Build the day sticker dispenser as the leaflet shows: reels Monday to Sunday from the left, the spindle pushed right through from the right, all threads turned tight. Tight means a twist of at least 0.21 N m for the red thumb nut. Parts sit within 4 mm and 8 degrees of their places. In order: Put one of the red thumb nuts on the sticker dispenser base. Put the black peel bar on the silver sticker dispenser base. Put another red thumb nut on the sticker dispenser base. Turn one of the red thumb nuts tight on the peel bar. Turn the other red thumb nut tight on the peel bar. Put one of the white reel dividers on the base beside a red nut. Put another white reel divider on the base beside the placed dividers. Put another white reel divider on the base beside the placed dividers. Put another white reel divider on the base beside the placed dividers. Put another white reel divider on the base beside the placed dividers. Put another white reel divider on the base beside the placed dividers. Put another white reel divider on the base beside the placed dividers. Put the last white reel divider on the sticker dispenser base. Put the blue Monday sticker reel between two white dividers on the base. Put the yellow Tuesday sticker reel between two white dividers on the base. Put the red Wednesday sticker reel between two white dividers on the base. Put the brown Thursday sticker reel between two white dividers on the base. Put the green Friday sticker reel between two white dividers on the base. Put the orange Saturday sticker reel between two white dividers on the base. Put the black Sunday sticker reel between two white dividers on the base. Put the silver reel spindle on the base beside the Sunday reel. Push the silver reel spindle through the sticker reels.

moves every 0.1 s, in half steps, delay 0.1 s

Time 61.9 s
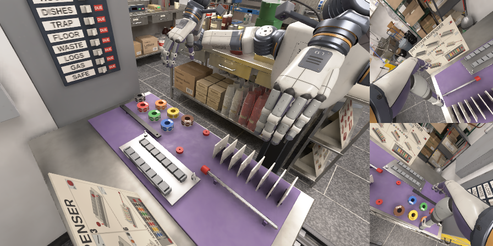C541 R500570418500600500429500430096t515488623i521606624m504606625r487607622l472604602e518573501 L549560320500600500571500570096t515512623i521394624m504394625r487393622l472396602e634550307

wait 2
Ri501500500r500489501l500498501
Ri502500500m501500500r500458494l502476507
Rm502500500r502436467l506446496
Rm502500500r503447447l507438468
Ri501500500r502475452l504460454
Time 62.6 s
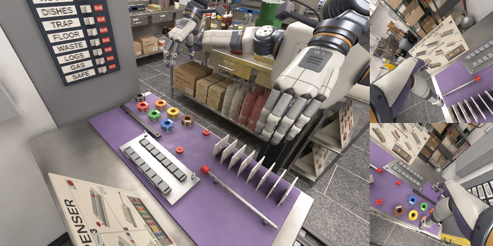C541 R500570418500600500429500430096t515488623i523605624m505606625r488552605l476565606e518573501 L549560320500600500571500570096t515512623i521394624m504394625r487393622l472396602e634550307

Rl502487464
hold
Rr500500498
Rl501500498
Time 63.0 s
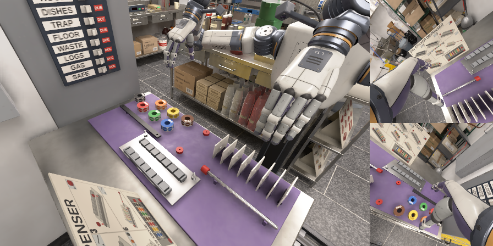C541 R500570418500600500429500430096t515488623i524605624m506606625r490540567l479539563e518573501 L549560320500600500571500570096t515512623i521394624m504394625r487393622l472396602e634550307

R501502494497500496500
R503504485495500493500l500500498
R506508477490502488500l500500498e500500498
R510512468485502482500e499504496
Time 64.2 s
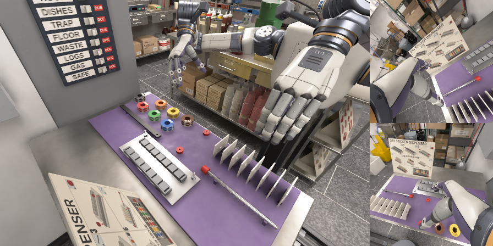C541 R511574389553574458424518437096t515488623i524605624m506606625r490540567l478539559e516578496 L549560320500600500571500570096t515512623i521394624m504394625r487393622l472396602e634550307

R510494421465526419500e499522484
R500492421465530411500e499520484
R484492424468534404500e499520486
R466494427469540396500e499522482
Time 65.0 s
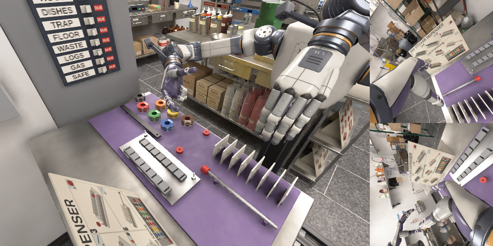C541 R498570359540461417468579448096t515488623i524605624m506606625r490540567l478539559e516588488 L549560320500600500571500570096t515512623i521394624m504394625r487393622l472396602e634550307

R430496464462540371500e502526475
R457464467452530369500
R477448474447522367500
R484458479447514363500
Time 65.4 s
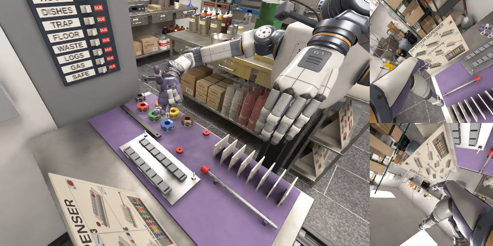C541 R484564353470433432524563426096t515488623i524605624m506606625r490540567l478539559e516593482 L549560320500600500571500570096t515512623i521394624m504394625r487393622l472396602e634550307

R487478484446510361500e501524461
R491506485448508361500e505528458
R499528484452508360500e505524458
R505552481457510366500e502518457
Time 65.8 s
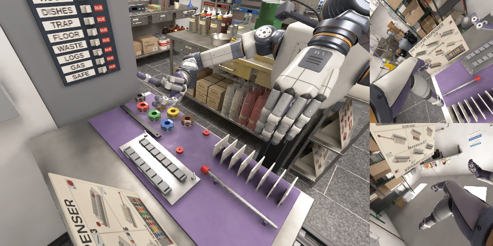C541 R480565351416471455549495413096t515488623i524605624m506606625r490540567l478539559e516597474 L549560320500600500571500570096t515512623i521394624m504394625r487393622l472396602e634550307

R512572475464514372500e499512451
R519588472472520381500e497504450
R528596473480524390500e496496446
R539596479486530399500e498494445
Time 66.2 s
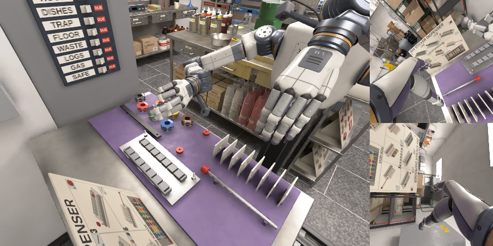C541 R484584346414538465512448415096t515488623i524605624m506606625r490540567l478539559e516598464 L549560320500600500571500570096t515512623i521394624m504394625r487393622l472396602e634550307

R548594487489534404500e499492447
R551586501494538414500e496486454
R529570523503538426500e489474476
R496546545512528441500e483462505
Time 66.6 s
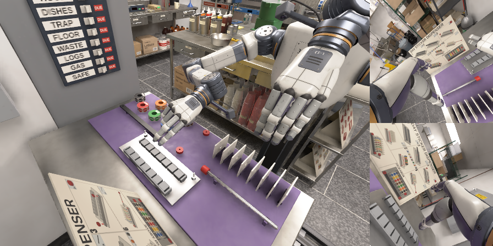C541 R494603347444580480460453421096t515488623i524605624m506606625r490540567l478539559e515596455 L549560320500600500571500570096t515512623i521394624m504394625r487393622l472396602e634550307

R471522562514520455500e481456530
R465508565514514463500e483456540
R469500563510512468500e486458537
R476496557509510470500e488462537
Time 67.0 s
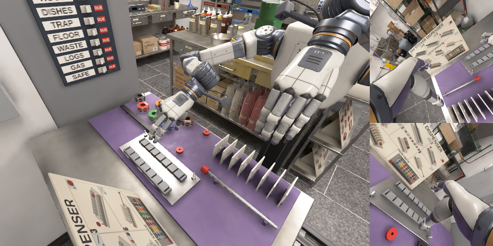C541 R489607359467594493441474424096t515488623i524605624m506606625r490540567l478539559e512587462 L549560320500600500571500570096t515512623i521394624m504394625r487393622l472396602e634550307

R481492552507510470500e490466536
R486490547505508473500e494470532
R490488545506508475500e495472529
R493488540504506479500e497476527
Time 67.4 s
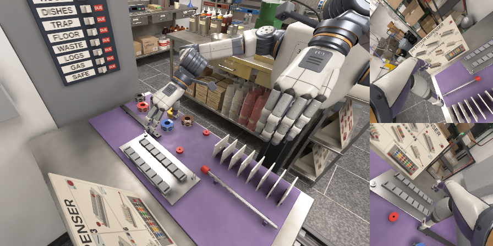C541 R487605368483599498433487427096t515488623i524605624m506606625r490540567l478539559e511582468 L549560320500600500571500570096t515512623i521394624m504394625r487393622l472396602e634550307

R496488533503506481500e498480523
R497490527501504484500e499486518
R498490521499504486500e499486516
R499494516500502490500
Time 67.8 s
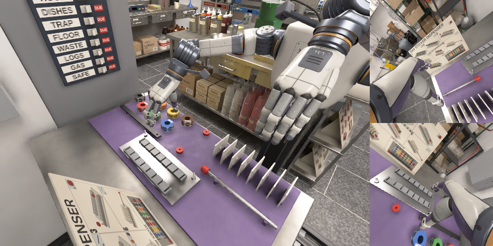C541 R486603375497600500429497429096t515488623i524605624m506606625r490540567l478539559e510578473 L549560320500600500571500570096t515512623i521394624m504394625r487393622l472396602e634550307

R500496512501502494500
R501498506
R500498502
hold
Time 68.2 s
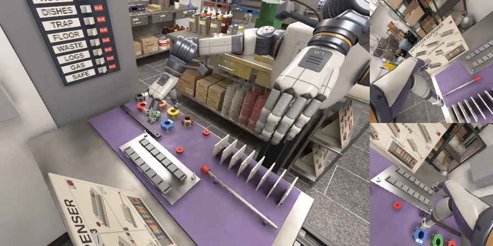C541 R486602377500600500429500430096t515488623i524605624m506606625r490540567l478539559e510577474 L549560320500600500571500570096t515512623i521394624m504394625r487393622l472396602e634550307

hold
B500498500
B500490500
B500476500
B500461500
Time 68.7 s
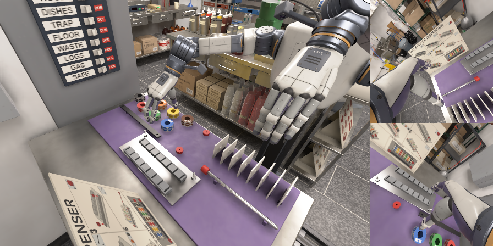C541 R484602379499600500429500430096t515488623i524605624m506606625r490540567l478539559e507577477 L548560322499600501571500570096t515512623i521394624m504394625r487393622l472396602e632550310

B500449500
B500441500
R496502503500500498500 B500438500
R500500500 B500440500
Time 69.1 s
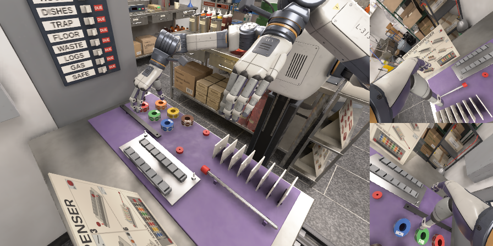C541 R467603397500600500429500430096t515488623i524605624m506606625r490540567l478539559e491577494 L530560340500600500571500570096t515512623i521394624m504394625r487393622l472396602e615550326

B500445500
B500455500
B500467500
B500482500
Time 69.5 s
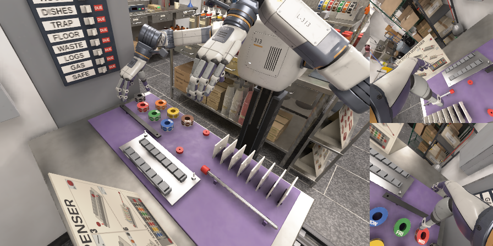C541 R452603412500600500429500430096t515488623i524605624m506606625r490540567l478539559e477577508 L515560355500600500571500570096t515512623i521394624m504394625r487393622l472396602e601550341

hold
hold
hold
hold
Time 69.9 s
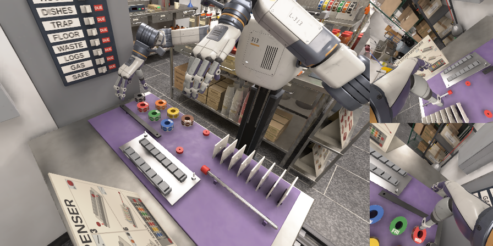C541 R453602411500600500429500430096t515488623i524605624m506606625r490540567l478539559e476577509 L516560354499600500571500570096t515512623i521394624m504394625r487393622l472396602e600550341

hold
hold
hold
hold
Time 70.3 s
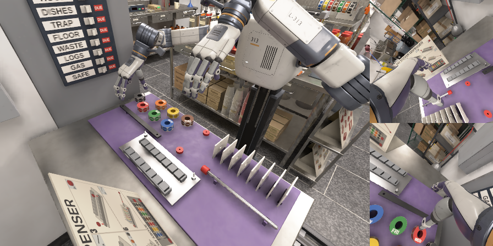C541 R452603412500600500429500430096t515488623i524605624m506606625r490540567l478539559e476577509 L515560355500600500571500570096t515512623i521394624m504394625r487393622l472396602e600550342

hold
Lr500502500
Li501500500m501500500r500520501l501508504
Li502500500m502500500r501552487l503537506
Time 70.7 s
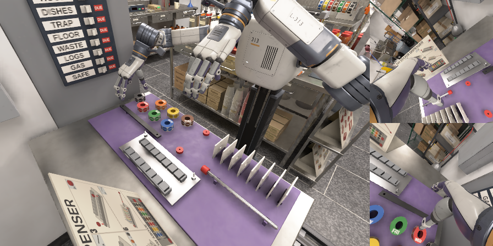C541 R452602412500600500429500430096t515488623i524605624m506606625r490540567l478539559e476577509 L515560355500600500571500570096t515512623i521394624m504394625r487398622l472397603e600550342

Lr502563458l507561486
Li502500500r502544447l507556457
Lr502516459l505528452
Lr501502485l501504470
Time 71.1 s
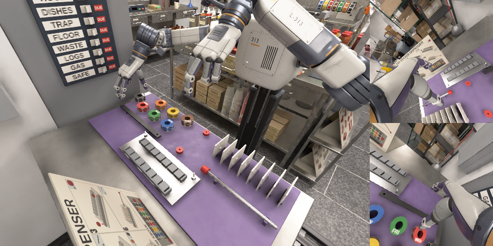C541 R452602412500600500429500430096t515488623i524605624m506606625r490540567l478539559e476577509 L515560355500600500571500570096t515512623i524395624m506394625r490460572l480462570e600550342

Lr500500498l500499493
R500506500t500505501i500493501m500494500 L500504502t500495501i500507501m500506500r500500497l500500498
R500532500t500512501i500485501m500488500 L504526513500496500500t500488501i500515501m500512500l500500498e504506497
R500564500t500512501i500486501m500488500 L511552528500492500500t500488501i500514501m500512500e511504494
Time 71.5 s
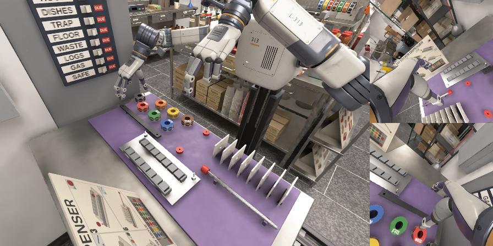C541 R452604412500600500429500430092t515493624i524598626m506601625r490540567l478539559e476578510 L516562356500600500571500571092t515507624i524402626m506399625r490460567l479461561e601551341

R500592500t500513500i500489500m500488500 L516576542500490500500t500487500i500511500m500512500e513516492
R500604498t500512500i500489500m500488500 L519588549500488500500t500488500i500511500m500512500e507516495
R502596500t500513500i500489500m500488500 L520596553500486500500t500487500i500511500m500512500e505518495
R502572500t500513500i500489500m500488500 L520594551500486500500t500487500i500511500m500512500e498524498
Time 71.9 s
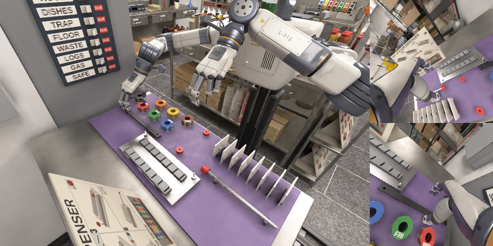C541 R452623412500600500429501430060t515509624i524583626m506585625r490540567l478539559e478584511 L519578365499600500565501576061t515491624i524417626m506415625r490460566l479461559e602554340

R502540500t500512500i500489500m500488500 L522594551500486500500t500490500i500505500m501506500e489522504
Rt500510500i500495500m500489500 L522594553500486500500t500497500i500504500m501505500e487520504
Rt500502500i500495500m500495500 L520596553502486500500t500498500m500504500e479518510
R500500500t500502500m500497500 L520596553502486500500t500495499i500505499m500504499r500500499e477512510
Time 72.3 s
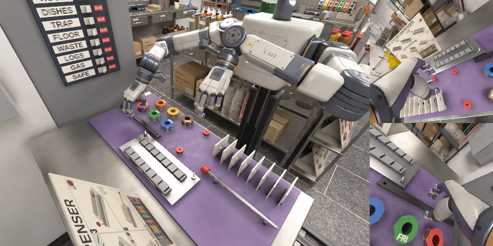C541 R453628412500600500429500430038t515520624i524574626m506573625r490540567l478539559e479586512 L523595374499600500558501582046t515483624i524423626m507422625r490460566l479461559e601557340

Ri500497500r500500499 L520596551500486498500t500498500i500501500m500502500e468518516
Rt500510499i500494499m500494499r500501498l501501498 L520594553500488498500t500493499i500504499m500504499l500500499e466516516
Rt500503499i500498499m500498499r500500499l501500500 L520594553500486500500t500502500i500498500m500500501l501500500e461520521
Rt500501500i500501500m500501500 L520590551500486500500i500499500m500499500l500500501e462530523
